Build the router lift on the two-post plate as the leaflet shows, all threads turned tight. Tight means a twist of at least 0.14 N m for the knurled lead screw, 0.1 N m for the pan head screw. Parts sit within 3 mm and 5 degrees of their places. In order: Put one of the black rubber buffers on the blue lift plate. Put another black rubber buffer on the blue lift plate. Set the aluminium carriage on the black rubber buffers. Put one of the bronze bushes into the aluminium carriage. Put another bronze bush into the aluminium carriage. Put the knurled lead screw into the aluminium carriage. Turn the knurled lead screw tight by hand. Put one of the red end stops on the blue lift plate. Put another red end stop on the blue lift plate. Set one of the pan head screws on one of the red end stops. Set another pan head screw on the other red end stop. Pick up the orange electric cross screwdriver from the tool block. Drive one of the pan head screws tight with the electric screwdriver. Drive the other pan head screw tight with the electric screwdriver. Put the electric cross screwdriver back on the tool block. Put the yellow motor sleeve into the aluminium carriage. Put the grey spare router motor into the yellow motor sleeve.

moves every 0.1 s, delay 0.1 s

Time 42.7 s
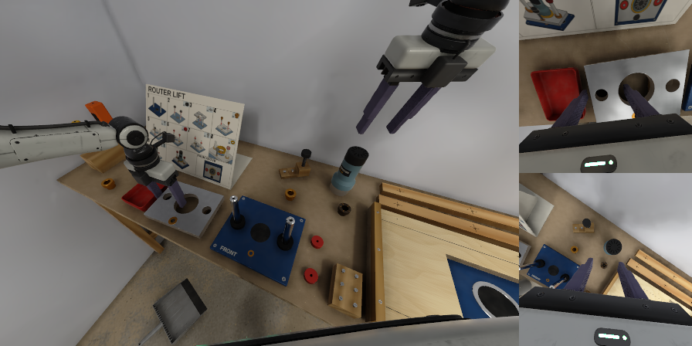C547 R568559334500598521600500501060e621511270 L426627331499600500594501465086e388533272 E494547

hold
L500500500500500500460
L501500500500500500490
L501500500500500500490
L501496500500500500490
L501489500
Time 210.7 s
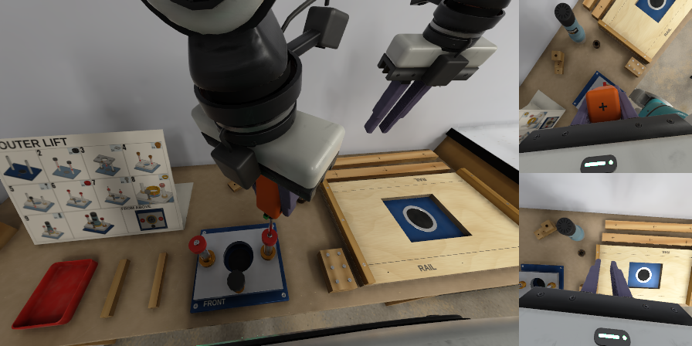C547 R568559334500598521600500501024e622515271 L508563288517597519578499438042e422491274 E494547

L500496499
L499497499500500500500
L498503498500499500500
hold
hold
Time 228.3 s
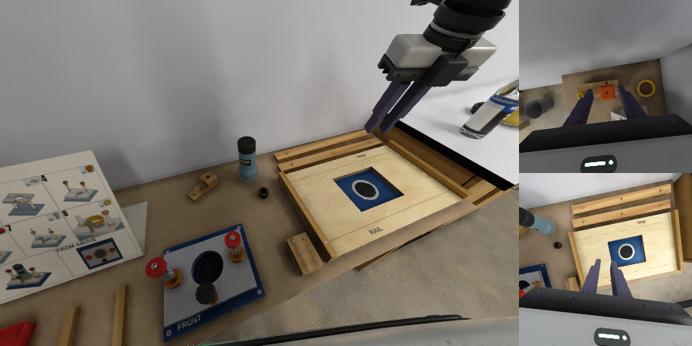C547 R568559334499598521600500501024e622516272 L289568240476597492467500594060e364536212 E494547

L490500526501513503500
L488500532501516504500
L487501534501517504500
L487502533501517504500
L489507530501517504500
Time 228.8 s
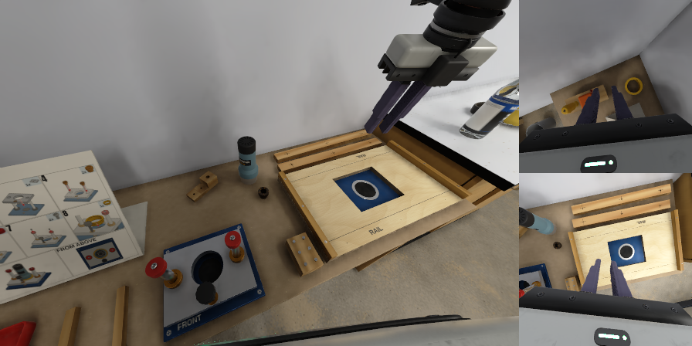C547 R568559334499598521600500501024e622516272 L283569256469595500494498600030e365530218 E494547

L491511527502517504500
L492517523502517504500
L493521521501517504500
L495526518501517504500
L496530516502517504500
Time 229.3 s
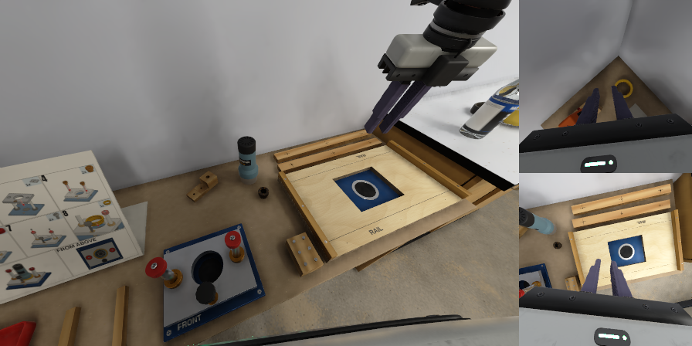C547 R568559334499598521600500501024e622516272 L279577269464593512526498597030e365531222 E494547

L496531515502517504500
L497531515501517504500
L498531515501518504500
L498532513501517504500
L498533510501514503500
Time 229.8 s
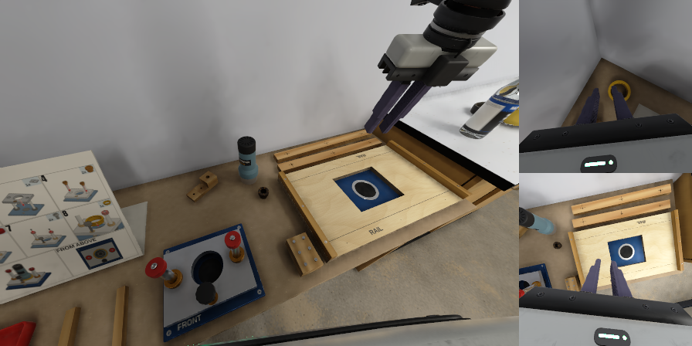C547 R568559334499598521600500501024e622516272 L277596278464589527558500581030e364537218 E494547

L498533508501510502500
L499529505501505501500
L500523502
L500512501
hold
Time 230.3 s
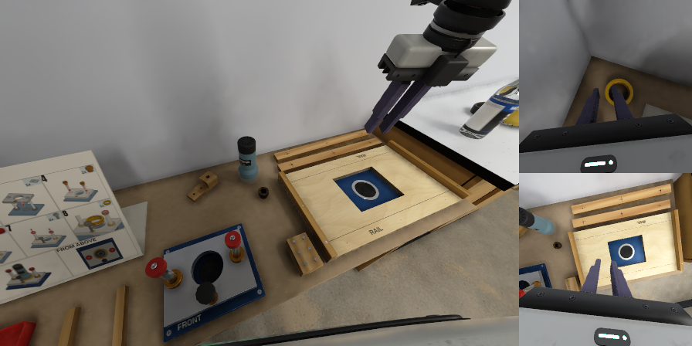C547 R568559334499598521600500501024e622516272 L276610280464588531566500575030e364539221 E494547

hold
hold
hold
L500504500
L500508500
L500512500
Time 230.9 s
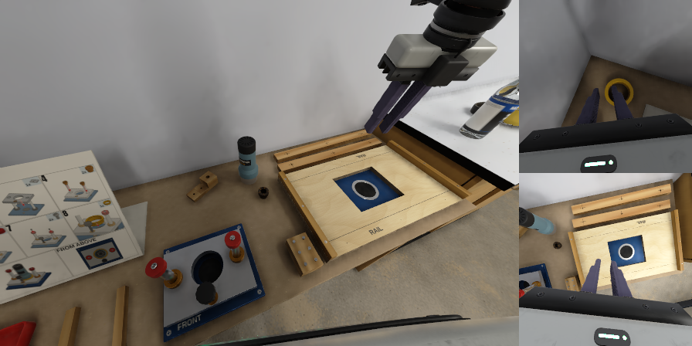C547 R568559334499598521600500501024e622516272 L276612280464588531566500575030e364540222 E494547

L500516500
L500519501
L500519501
L500518500
L500517500
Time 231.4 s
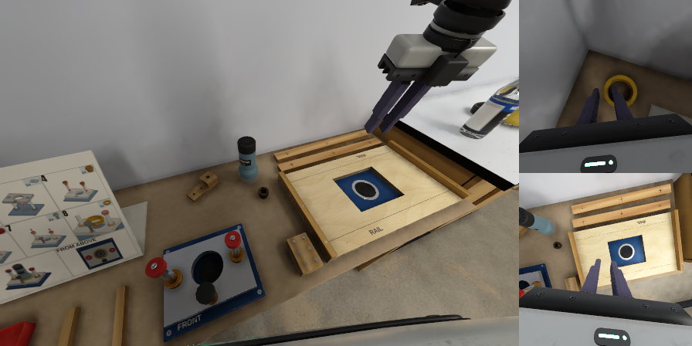C547 R568559334499598521600500501024e622516272 L276620280464588531566500575030e365542225 E494547

L500514500
L500509500
L500504500
hold
hold
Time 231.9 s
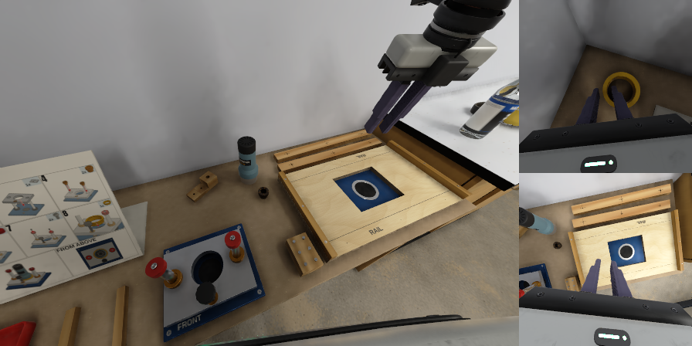C547 R568559334499598521600500501024e622516272 L276626280464588531566500575030e365545228 E494547

hold
L500500500
hold
hold
L500500500500500500470
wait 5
L500498500
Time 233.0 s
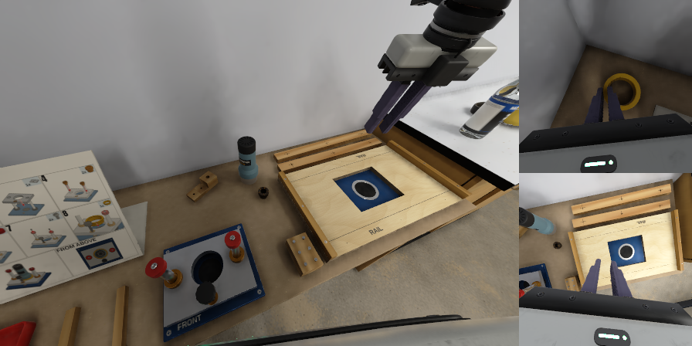C547 R568559334499598521600500501024e622516272 L276626280464588531566500575010e365545228 E494547

L500495500
L500490500
L500485500
L500484500
L500488500
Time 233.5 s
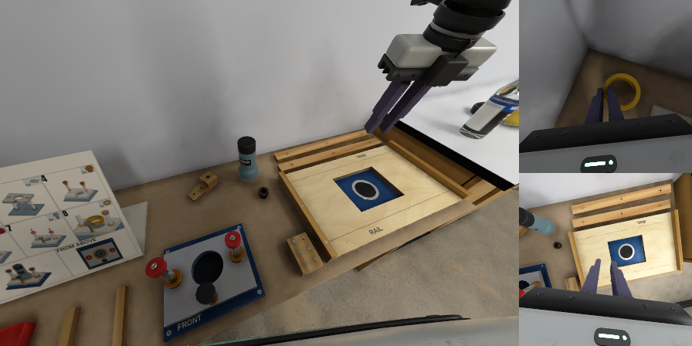C547 R568559334499598521600500501024e622516272 L276620280464588531566500575010e365542225 E494547

L500493500
hold
hold
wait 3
L500486500
L500470500
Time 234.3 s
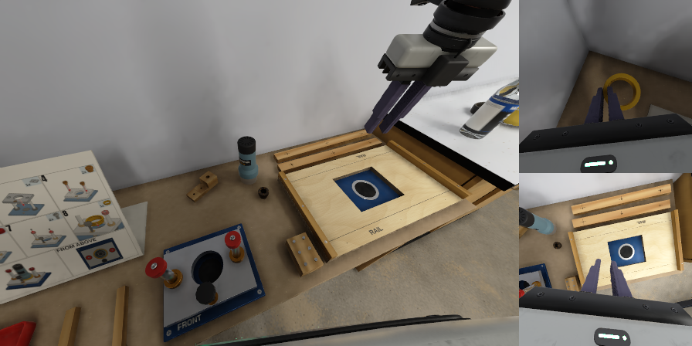C547 R568559334499598521600500501024e622516272 L276618280464588531566500575010e365542224 E494547

L502457497
L504449494
L505444488
L508442482
L510442476
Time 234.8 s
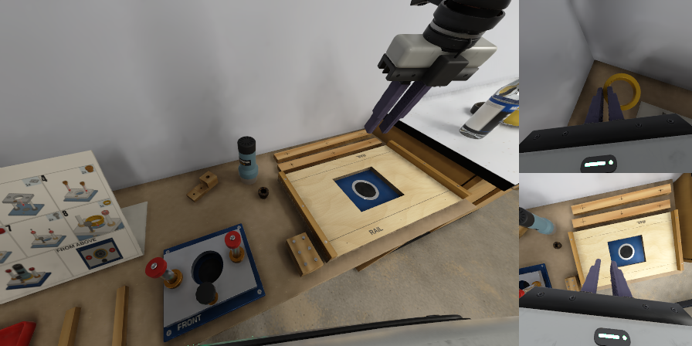C547 R568559334499598521600500501024e622516272 L278591277465588531566500575010e364538212 E494547

L513443473
Re500500500 L521448472499501500500e502509485
L530455472499503500500
L543468474500512499500
L555481476499521499500
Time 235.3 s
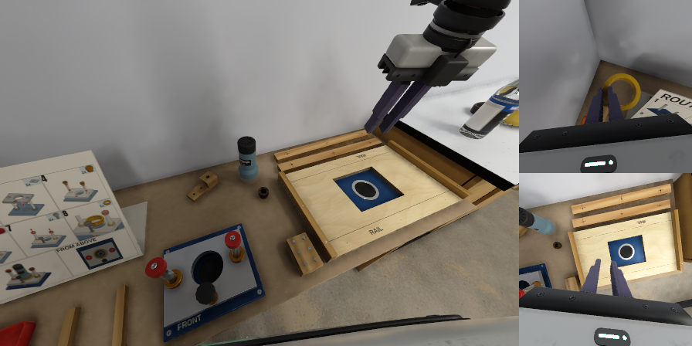C547 R568559334499598521600500501024e622516272 L290563262465588533569500573010e366545201 E494547

L562492479499525499500
L565498483500525499500e513519467
L566502487500525498500e516510462
L568503491499526498500e518500460
L570502498499529499500e518493463
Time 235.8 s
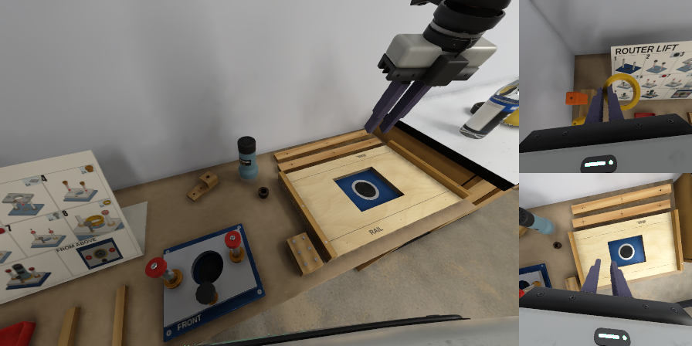C547 R568559334499598521600500501024e622516272 L320560252480588543591501541010e372553186 E494547

L571503504499533499500e516488469
L571504510500534498500e514481474
L570504515500534498500e510477481
L569505516500534498500e502485495
L569505517500534498500
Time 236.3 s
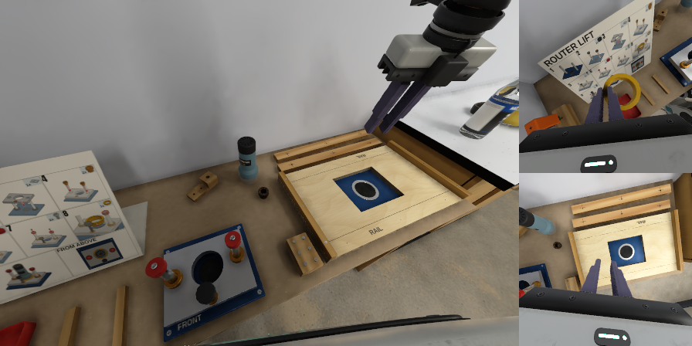C547 R568559334499598521600500501024e622516272 L361561256508589545598501479010e380545170 E494547

L569505517500534498500
L569504516500534498500
L568504515500534498500
L568505515500533499500
L567505516500532499500e480494541
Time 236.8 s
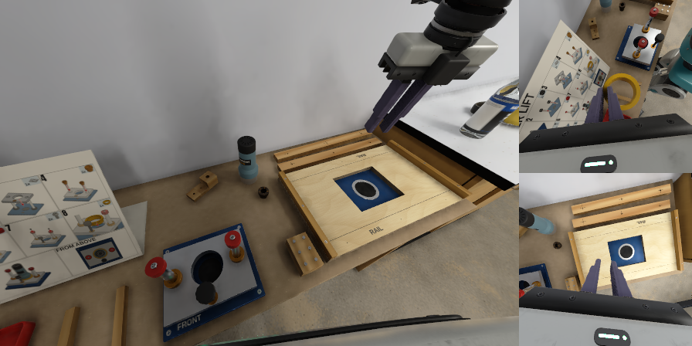C547 R568558334499598521600500501024e622515272 L396564264533589532568501427010e373543181 E494547

L566505516500530498500
L565506517499528498500
L566506517499527498500
L565506517500527498500
L564506517500527498500
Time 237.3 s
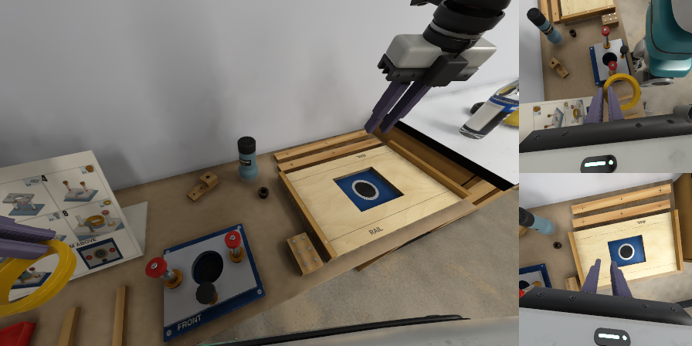C547 R568559334500598521600500501024e622516272 L431567273544589510521500402010e364537212 E494547

L563506517499527498500
L563507518499526498500e518487583
L563509518500527499500e527491581
L559513516500526499500e535498575
L546526512499519498500e529507552
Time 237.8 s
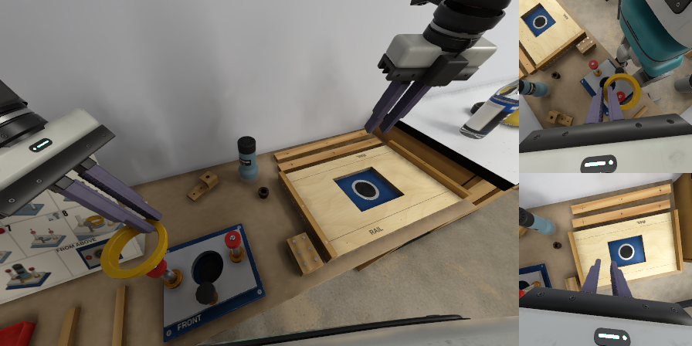C547 R568559334500598521600500501024e622515272 L460570282544589489476500403010e372531249 E494547

L531540508500511498500
L516548503500505499500
L506552499
L502553499
L501550499e497520496
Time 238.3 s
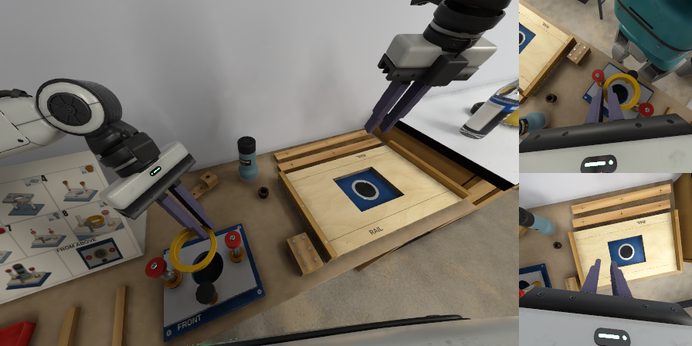C547 R568559334499598521600500501024e622516272 L475591286541589480457500410010e381539264 E494547

L500542499e498514497
L500532499
L500518500
L500506500
hold
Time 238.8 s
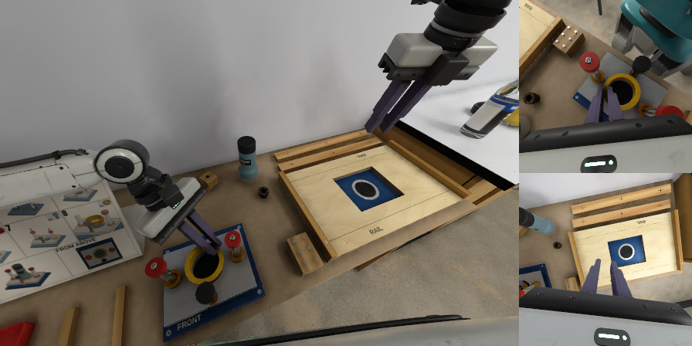C547 R568559334499598521600500501024e622515272 L475611286542589480457500410010e381547263 E494547

hold
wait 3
L500501499
L500502499
L500504500
L500505500
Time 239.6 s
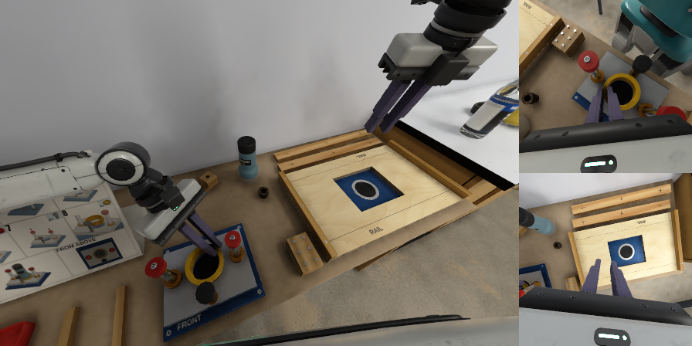C547 R568559334499598521600500501024e622515272 L475612286542589480457500410010e381548263 E494547

L500505500
L500504500
L500504500
L500505500
L500505500
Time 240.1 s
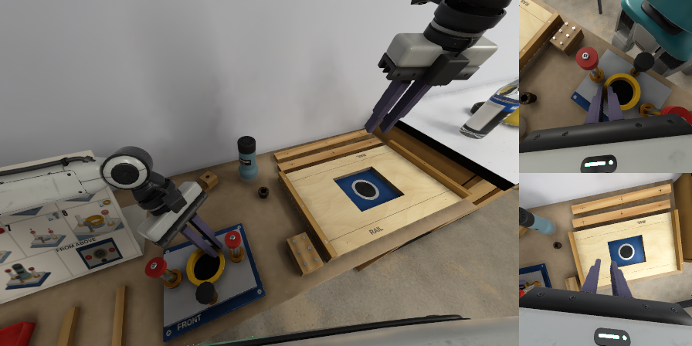C547 R568559334499598521600500501024e622515272 L475615286542589480457500410010e381549263 E494547

L500505500
L500504500
L500504500
L500504500
hold
